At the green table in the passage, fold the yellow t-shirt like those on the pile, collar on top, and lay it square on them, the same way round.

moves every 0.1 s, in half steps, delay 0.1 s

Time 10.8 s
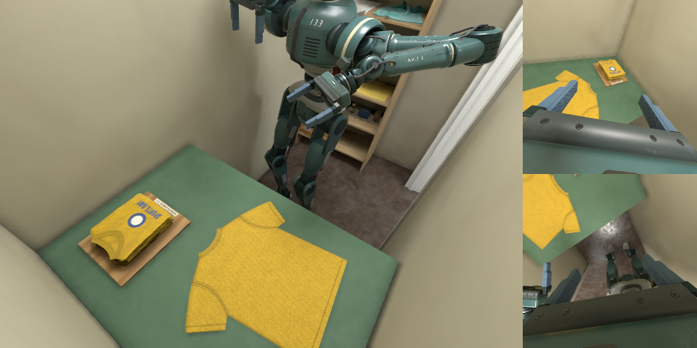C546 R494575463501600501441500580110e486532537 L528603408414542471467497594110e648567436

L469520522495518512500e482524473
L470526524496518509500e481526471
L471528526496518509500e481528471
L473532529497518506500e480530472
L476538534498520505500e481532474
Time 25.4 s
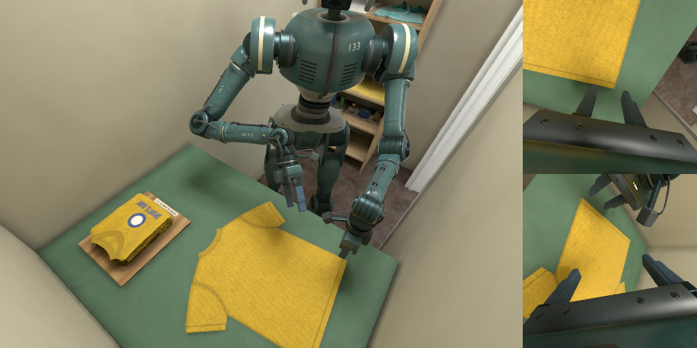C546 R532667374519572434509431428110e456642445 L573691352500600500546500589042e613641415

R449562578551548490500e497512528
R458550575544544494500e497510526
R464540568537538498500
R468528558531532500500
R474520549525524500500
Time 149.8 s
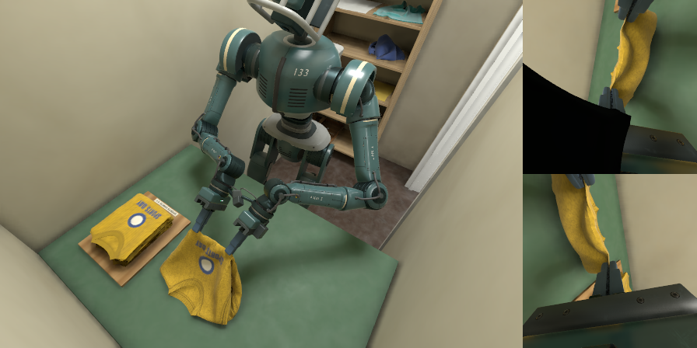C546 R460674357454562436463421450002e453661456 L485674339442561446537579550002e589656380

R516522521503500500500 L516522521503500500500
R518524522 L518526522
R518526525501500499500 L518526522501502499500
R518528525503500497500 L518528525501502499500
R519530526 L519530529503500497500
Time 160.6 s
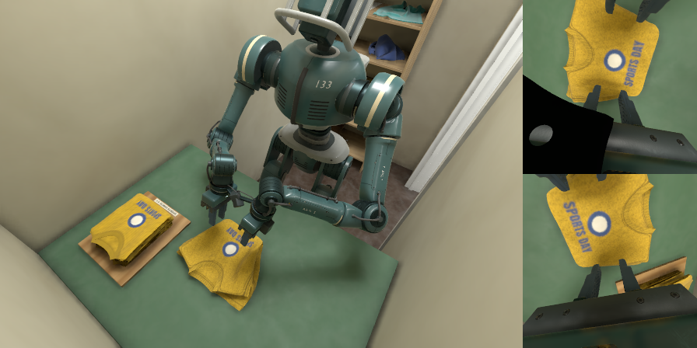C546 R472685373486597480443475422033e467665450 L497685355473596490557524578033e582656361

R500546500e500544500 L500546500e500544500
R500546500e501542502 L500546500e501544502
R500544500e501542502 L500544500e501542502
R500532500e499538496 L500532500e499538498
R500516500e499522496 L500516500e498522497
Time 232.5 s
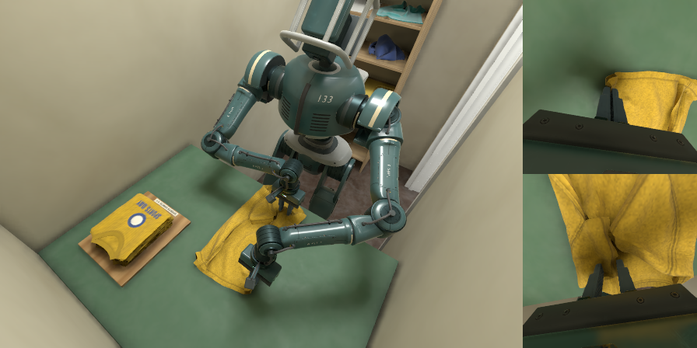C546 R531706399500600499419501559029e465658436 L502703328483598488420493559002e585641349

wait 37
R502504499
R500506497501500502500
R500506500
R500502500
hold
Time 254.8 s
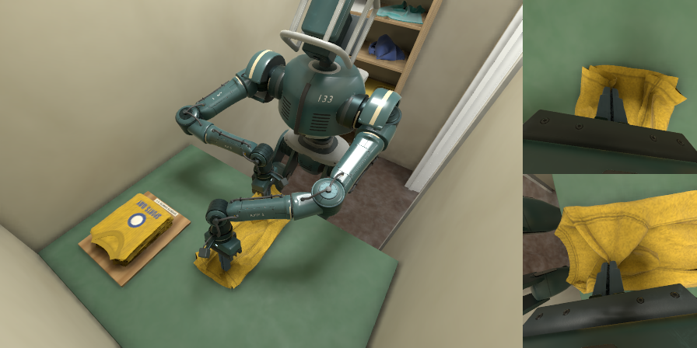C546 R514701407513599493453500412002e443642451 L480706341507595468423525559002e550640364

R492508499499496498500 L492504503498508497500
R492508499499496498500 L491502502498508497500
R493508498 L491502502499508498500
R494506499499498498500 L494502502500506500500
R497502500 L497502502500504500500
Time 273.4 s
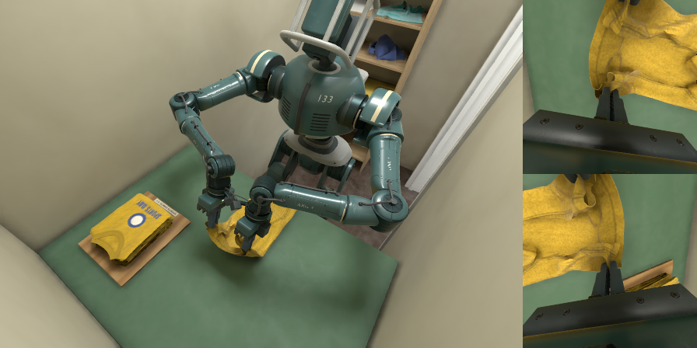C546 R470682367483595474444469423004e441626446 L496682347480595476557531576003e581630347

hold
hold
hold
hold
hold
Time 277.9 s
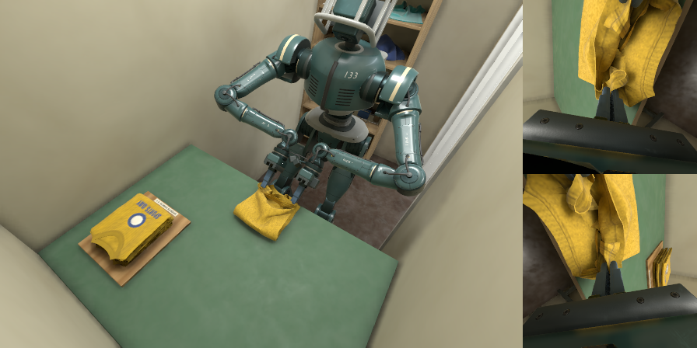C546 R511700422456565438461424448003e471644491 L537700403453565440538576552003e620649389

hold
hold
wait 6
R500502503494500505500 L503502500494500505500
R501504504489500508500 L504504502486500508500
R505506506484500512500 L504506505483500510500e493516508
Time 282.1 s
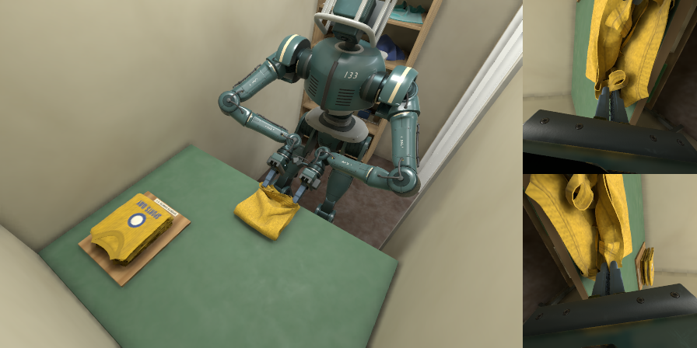C546 R512702424449547428472412462008e474650491 L538702404446547430528588538009e619654392

hold
hold
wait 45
L501498502
R504496505 L505496504
R508492511 L510492510
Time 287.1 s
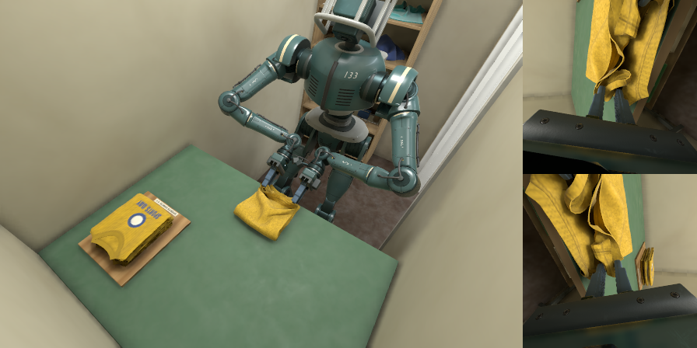C546 R512702424449547428472412462017e474650491 L539702404446547430528588538018e619654392

R512492516 L513492515
R514492519 L514494519502500499500
R518496521503498500500 L517494523
R521496525e504502495 L518494524502500499500e498502501
R519496526502500499500e506504495 L519496526e498502501
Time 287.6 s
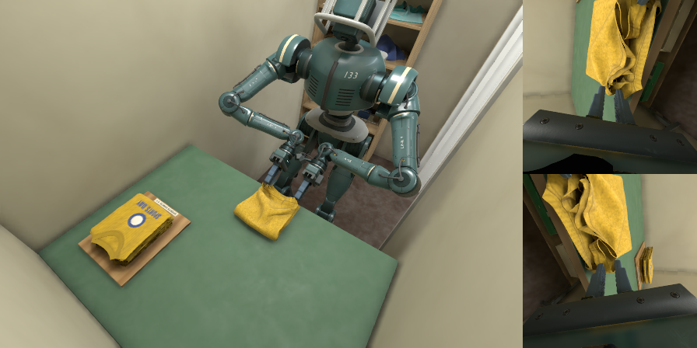C546 R515700429449548428472412461017e475651491 L542700409446548430529588538018e620655393

R519496526503502498500e506508498 L519496526502500499500e500506503
R517496523503500498500e504508499 L517496523503500498500e500506503
R514492519503500498500e502504499 L514492519505500496500
R511488514505500496500 L511488514506500495500
R510482513508500494500 L510482513506500495500
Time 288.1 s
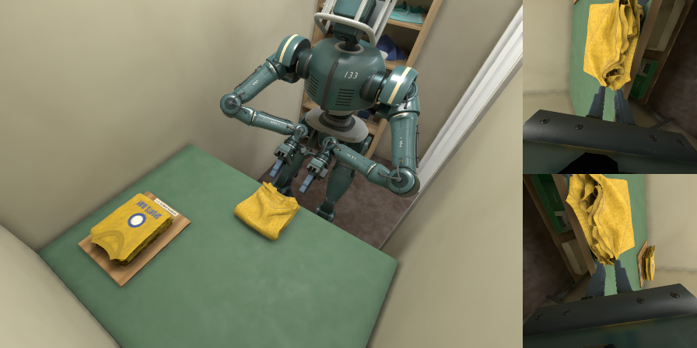C546 R520698435450550429470414459017e476652490 L547698415447551432530586541018e620656393

R507478510508500494500 L510478510506500495500
R506476508506500495500 L506478508506500495500
R505478506505500496500 L504478505506500495500
R504480505505500496500 L504478505505500496500
R501488502 L501486502503500498500
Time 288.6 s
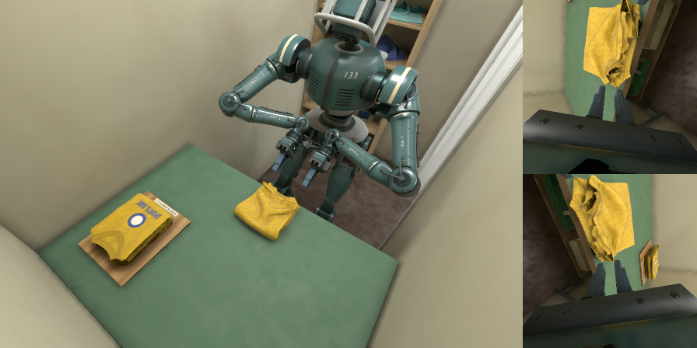C546 R522693438453557433467418454017e475650490 L549693418450557435534582546018e620655392

hold
hold
hold
hold
R494496492505500496500 L492498493503500498500
R487494482510502493500 L484494485508500494500
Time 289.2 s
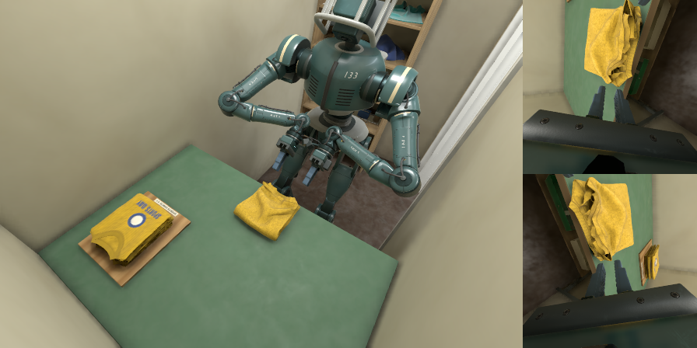C546 R522691438453558433466419453017e474650490 L549691418450559436535581547018e620654392

R482492479511502492500 L480492480511500492500
R482492479511500492500 L479492478513500490500
R482492479512500489500 L479492475513500490500
R479494475513500488500e486474508 L477494475513500490500
R478496474514500489500e486472505 L475496473514500489500
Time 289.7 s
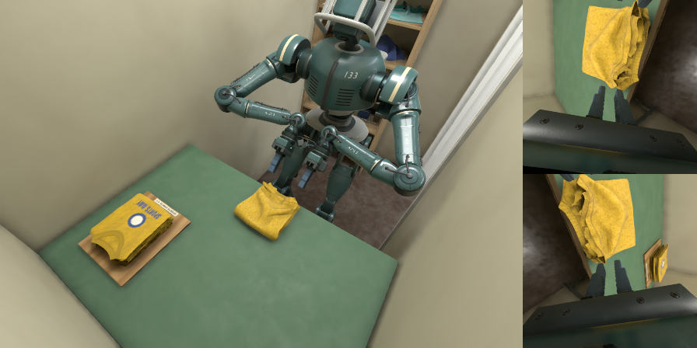C546 R518689433458568440459427445017e471645493 L544689412455569443541573555018e620649390

R480496473516500488500 L475498473516500488500
R480498473516500488500 L477498472516500488500
R478500474516500488500 L477500472516500488500
R477504472518500487500 L477502472516500488500
R479506471517500485500 L475506473518502487500e486480495
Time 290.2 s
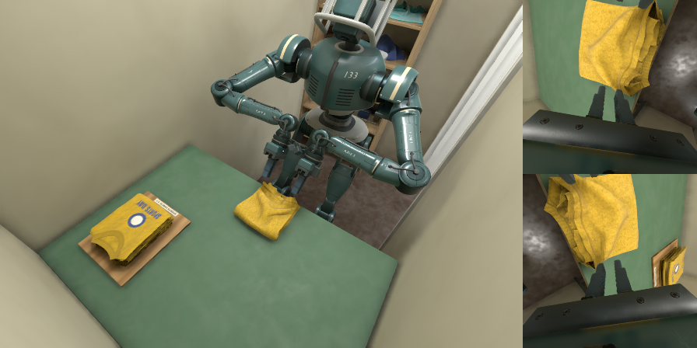C546 R512689425466581452452441435017e468639494 L537689405464581454548559565018e619644388

R479506471517500485500 L477508472518502487500
R480508473518500487500 L480508473518500487500
R481512474518500487500 L482512476516500488500
R482514476516500488500 L482512476516500488500
R483514477516500488500 L483514477516500488500
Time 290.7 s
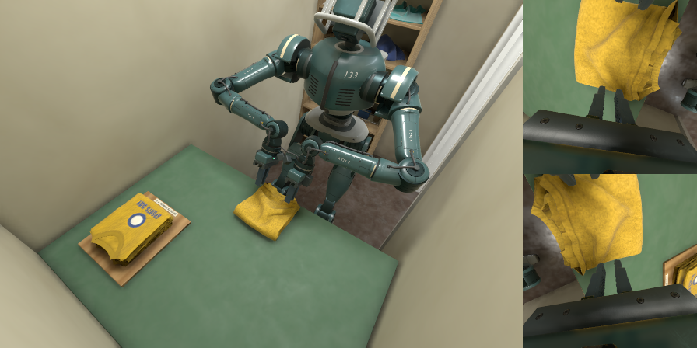C546 R506691418477592467445460427017e468637492 L532691397474591468554541573018e615641387

R486518481516500488500 L486516481516500488500
R488526484514500489500 L488526484514500489500
R489536488513500490500 L490534487513500490500
R494542492511500492500 L494542492511500492500
R496544495508500494500 L496544495508500494500
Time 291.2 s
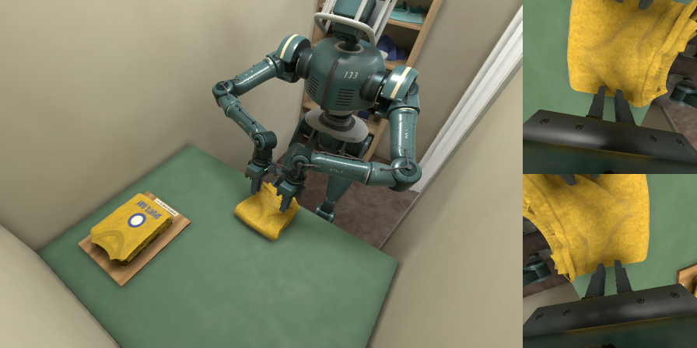C546 R503697413487597480442477422017e471639488 L528697392484597482558524578018e610642388

R499542498505500496500 L499542498505500496500
R498536501503500498500 L500536500503500498500
R498520501 L500520500
hold
hold
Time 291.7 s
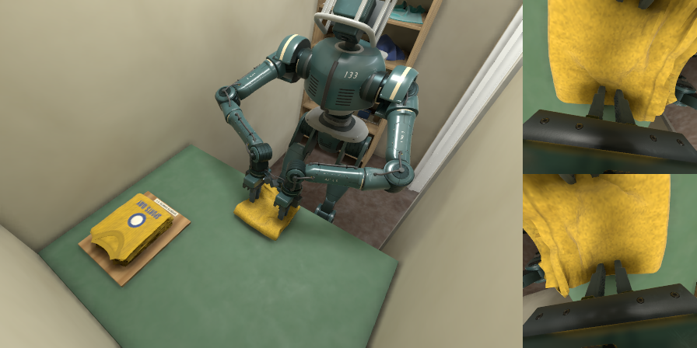C546 R502707412491599485441483421017e473643487 L528707392488598487559517579018e608646390

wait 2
R499500498
R499502498 L499502498
R500504500
R500506500 L500502500
L500504500
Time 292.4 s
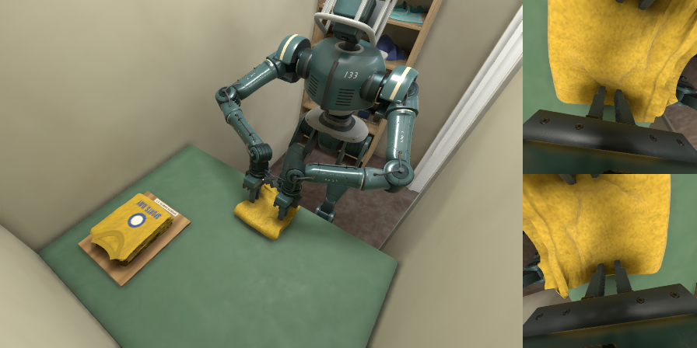C546 R502708412491598485441483421017e473643487 L527707392488598487559518579018e608646390

R499504498
R499504498
R500504500
hold
hold
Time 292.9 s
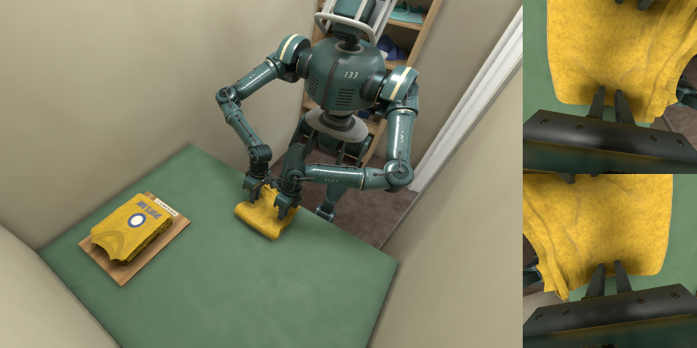C546 R502708412491598485441483421017e474643487 L528708392488598487559518579018e608646390

R500504500 L500504500
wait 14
R502504503 L502502503
R505504506 L505504506
R507504510 L507506510
R510506513 L510504513
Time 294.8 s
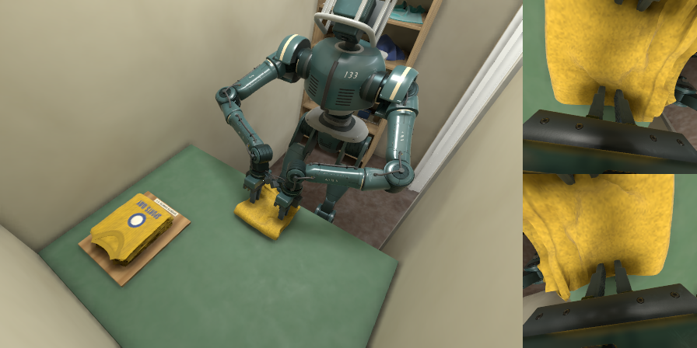C546 R503709413491598485441482421017e473644487 L528708393488598487558518579018e609646390

R512506516 L512504513
R513508518 L513506515
R513508518 L513508518
R513508518 L513506518
R514508519 L513506518
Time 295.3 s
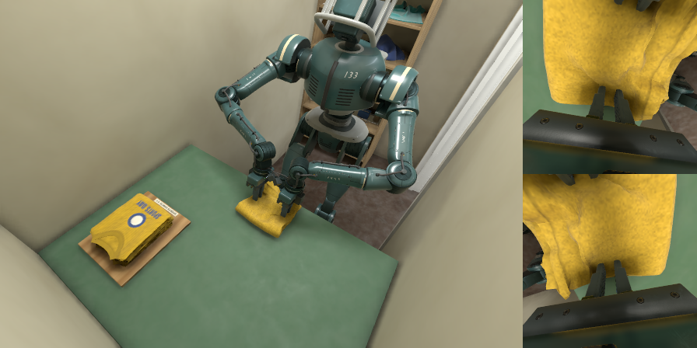C546 R505709416491598485441482421017e473644489 L531708396487598486558518579017e611647390

R515510521 L516508518
R514510522 L516508518
R513510520 L515510517
R511510519 L513510515
R512510516 L513508515
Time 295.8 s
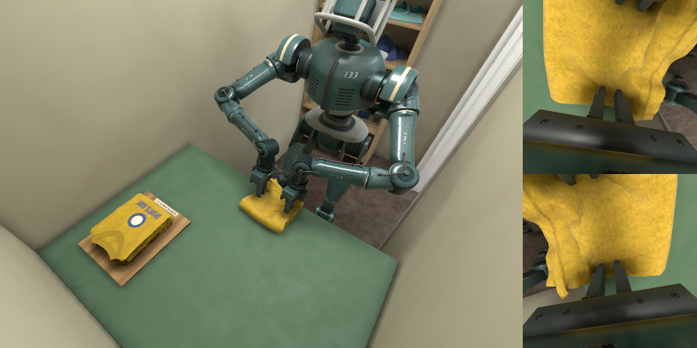C546 R508709420491598484441482421016e472645491 L534708400487598486558519579017e613648390

R511510514 L513508515
R510510513 L511510512
hold
hold
hold
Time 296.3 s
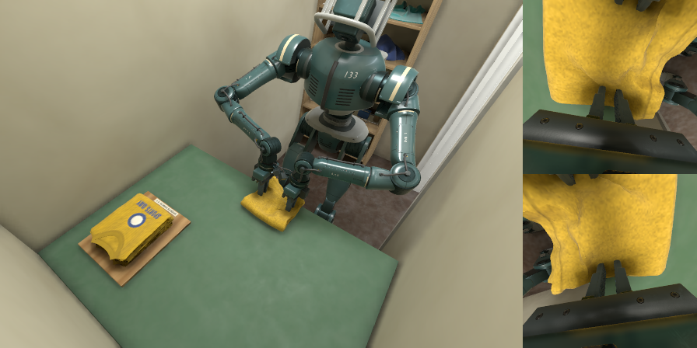C546 R510709422490598484441482421016e471646492 L535708402487598486558519579017e614648390

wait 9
R503492508502500499538 L504492505500500497538
R503474508500500500500 L504474505499500498500
R502460503 L502460503
R502454503497498502500 L503456500497500502500
R502458503492498506500 L504460502494502505500
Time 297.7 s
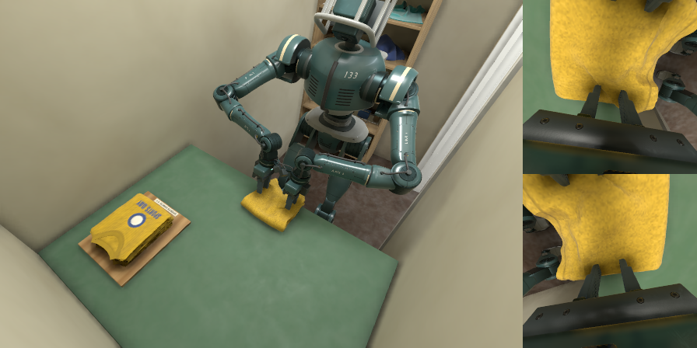C546 R510704423490598484441482421038e470644492 L536703403488598486558519579037e614647389

R504462505488500507500 L502464503490502510500
R505466506486500508500 L504466505487500512500
R505470506484500509500 L505470506487500512500
R506476508484498509500 L506476508487502512500
R507482510484498509500 L507482510488502511500
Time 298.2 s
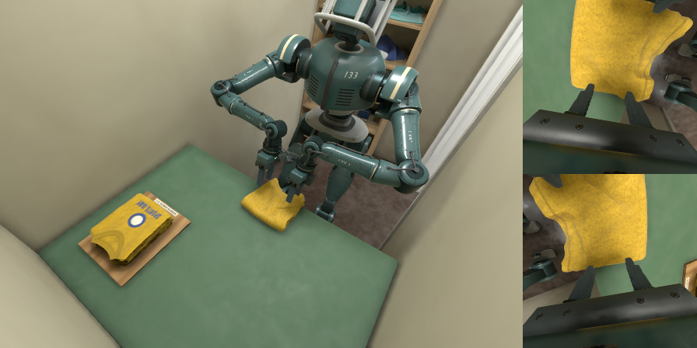C546 R511693425484595473443469424054e468640494 L537693404479595476557531576055e617643388

R506488508486500508500 L507488510490500510500
R508492507489500506500 L506494508492500509500
L504498505
R501500502 L501500502500500503500
hold
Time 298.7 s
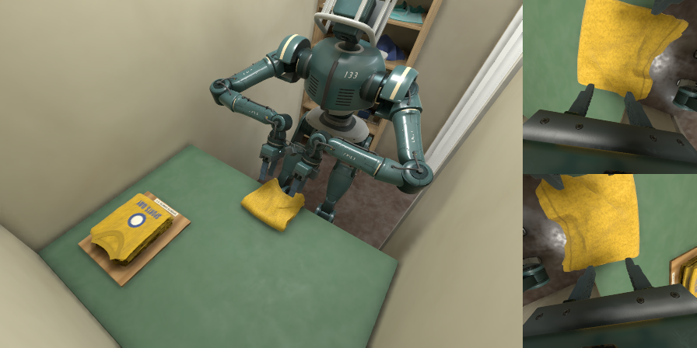C546 R513690427479590463446457427054e467640496 L538690406471590469554543572055e620643387

R500500500
B499500500
B490499500
B475496500
B461494500
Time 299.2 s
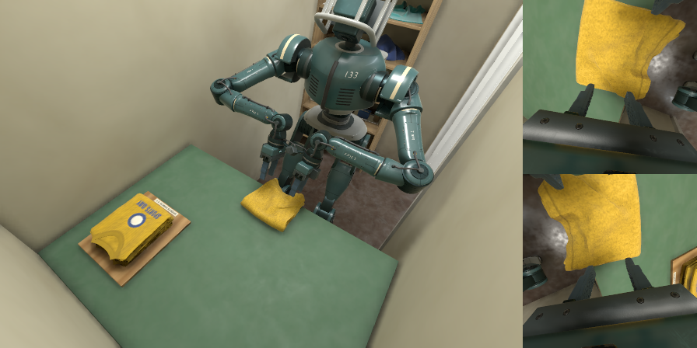C546 R514691429479591463446458427054e468640497 L539691408470590469554542573055e621644389

B453493500
B453494500
B461495500
B476497499
L499502498
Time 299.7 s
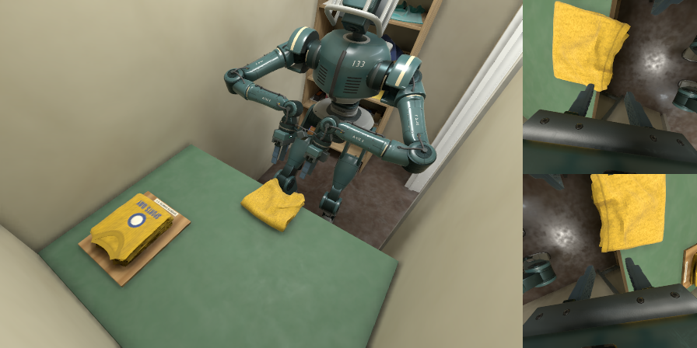C546 R526690450479590463446457427054e479640518 L551690429470590469554543572055e632644409

hold
hold
hold
hold
hold
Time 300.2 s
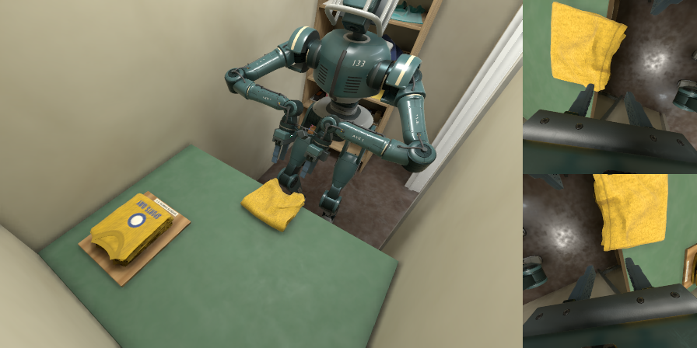C546 R525690450479590463446458427054e479640519 L551690429470590469554543572055e633644410

R500508500494500505539 L499508498494500505538
R502514499489500508500 L500514500489500508500
R502518499487500512500 L502518499486500511500
R503518498485502514500 L500518497484500512500
R502520499484502515500 L500522497482500513500
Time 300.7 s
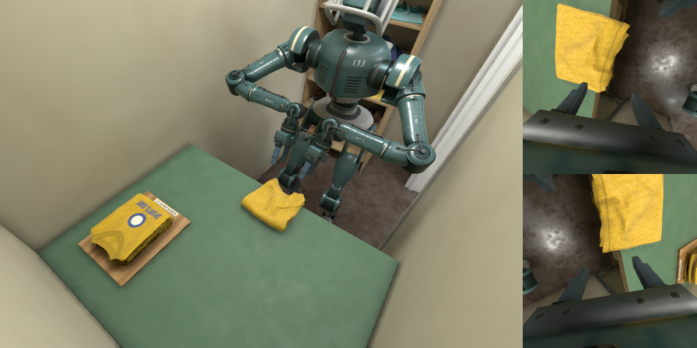C546 R526693450473585456449448431082e480642520 L551693429465585461551552568082e634646411

R502522499482500516500 L500522497479500515500
R502522499479500515500 L502522499480500517500
R503520498479502515500 L502522499480500517500
R502520496479502518500 L500522497478498517500
R502522496479502518500 L500522497476498518500
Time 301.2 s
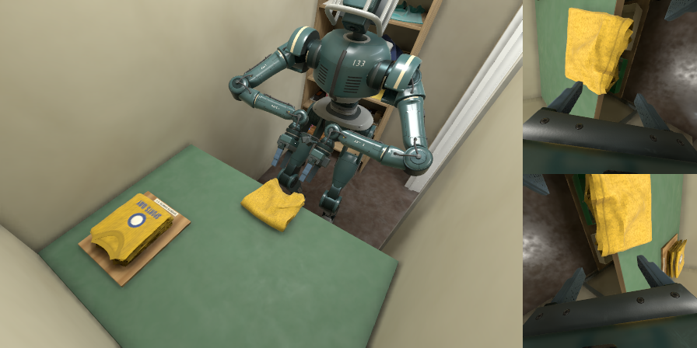C546 R526699449460571441457429444093e483649519 L551699429453570446542571556093e637652414

R500522497477502519500 L500520497476500518500
R502520496477500519500 L500518497477502519500
R503518498477500519500e520522490 L500518497477504519500e510516510
R503518498476500518500e522522489 L502518496477506519500
R502516496476502518500 L501516494477508519500
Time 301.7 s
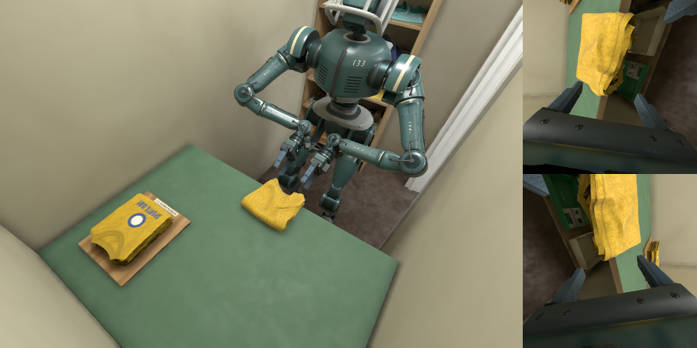C546 R527704448449548429471412462093e488656518 L551705428442547434529588538093e639659418

R502516496478502517500 L502516496479508518500
R503514498478500517500 L504514495480506520500
R503514498479500518500 L504514495481506519500
R503512498480500517500e524528502 L502512496480506517500
R503510498481500514500e522534513 L503510498482506516500
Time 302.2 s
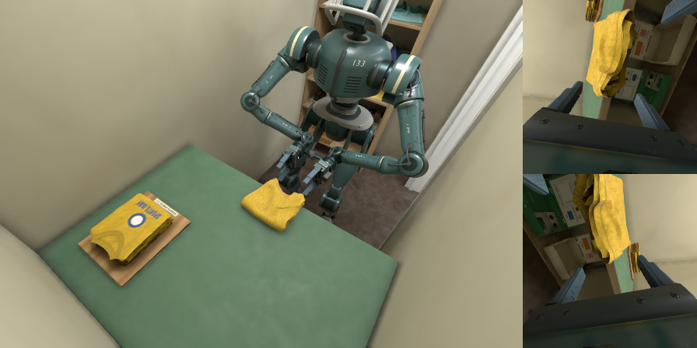C546 R528708447442523422487403482093e495663516 L552709427431522431514597518093e642663421

R503510498482500513500e523536518 L505508496484506515500
R502510499484500512500e524534519 L505508496485506514500
R502508499486500511500e522528516 L504508495486504511500
R502508499487500510500e520522510 L502506496487504510500
R500504500492500506500 L502504499492502506500
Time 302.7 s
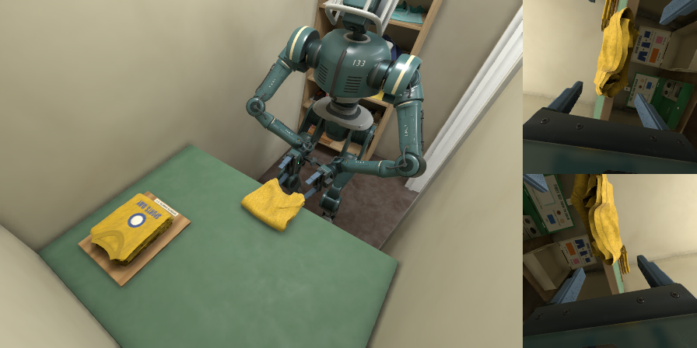C546 R528711447441503420498400498093e501672520 L553711426425503433502600502093e642666423

hold
hold
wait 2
R499500498
L499498498
R499500498
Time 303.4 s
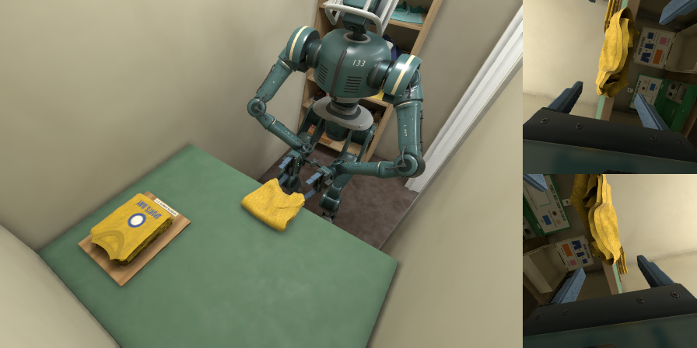C546 R528711447441500420500400500093e502673521 L553711426425500434500600500093e642667424

hold
hold
hold
R496500491 L496504491
R491502482 L490506483
R489504476 L485508479501500502500
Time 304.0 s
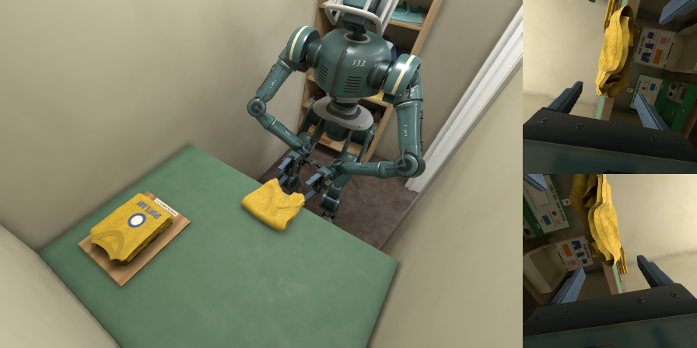C546 R527711445440500420500400500093e502673520 L553712425425500434500600500093e641667424

R488504474 L483508478
R485502474500502500500 L481506474e485494494
R483502473 L479502471e484492492
R481500471 L479500471e485492494
R481500471 L479500471
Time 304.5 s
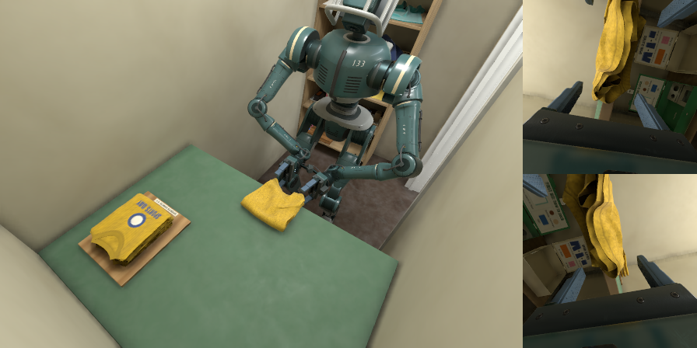C546 R523712438440500420500400500093e503673518 L547713417425500434500600500093e638666423

R481498474 L478500474
R482498476 L481500474
R483498480 L483500478
R486498485 L487500482
R492494493 L494494492
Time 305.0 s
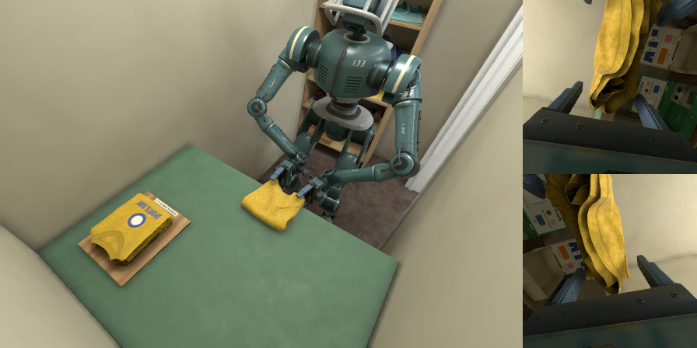C546 R519712431440500420500400500093e503671516 L542713411425500434500600500093e635665422

R500490500 L501488502
R504486505 L505482506
R506484508 L506480508
R507484510e493492498 L510480510
R507484510 L510480513
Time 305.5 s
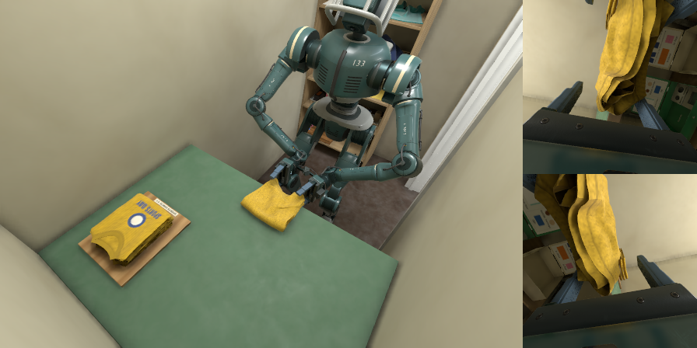C546 R519708432440500420500400500093e501670516 L543709411425500434500600501093e636663421

R505482506 L507480510
R504482505 L505478506
R502480503 L502478503e503486490
R501482502 L501478502
R500484500 L501480502
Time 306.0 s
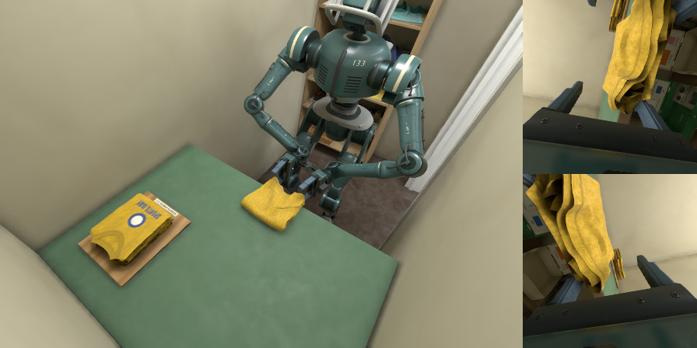C546 R520703433440500420500400500093e499668516 L544703413425500434500600501093e639661419

R501486502 L501484502
R500490500 L500490500
hold
R500500500
hold
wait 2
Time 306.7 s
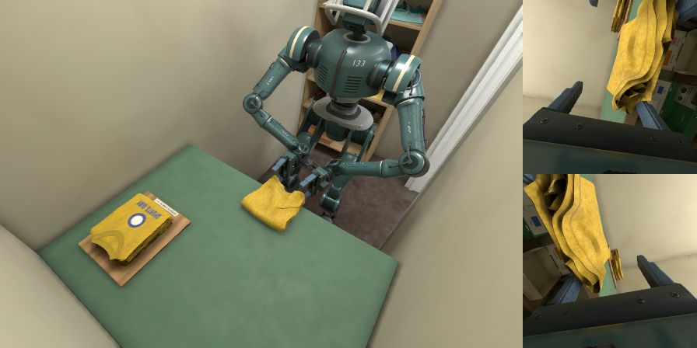C546 R520701434440500420500400500093e498667516 L544700414425500434500600500093e640659418

hold
R500508500500500500491 L500506500500502500491
R500514500 L499512498
R499516498 L499516498
R499516498500500500491 L499516498500500500491
R502516499 L499516498
